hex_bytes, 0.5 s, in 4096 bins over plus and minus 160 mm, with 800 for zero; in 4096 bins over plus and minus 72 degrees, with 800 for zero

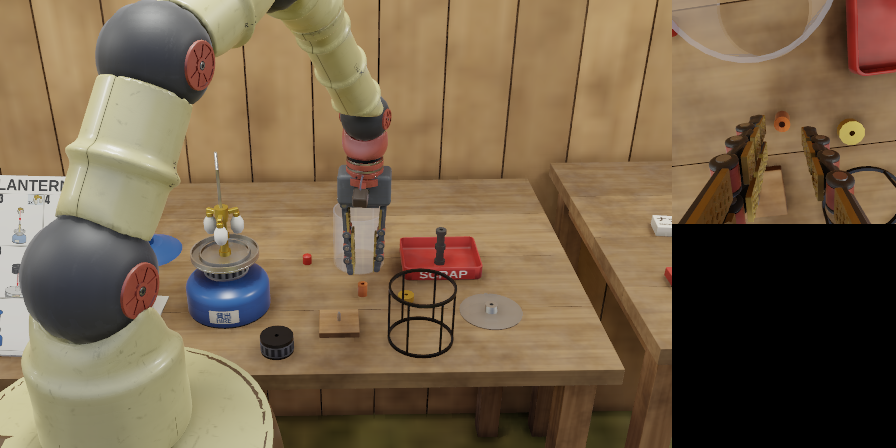R 41 749 1234, 0 100 -1, 100 0 -8, 33. Base. Camera 825, -1 48 88, 100 1 0

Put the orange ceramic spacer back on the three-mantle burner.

8007FE865800800800C0B800800800
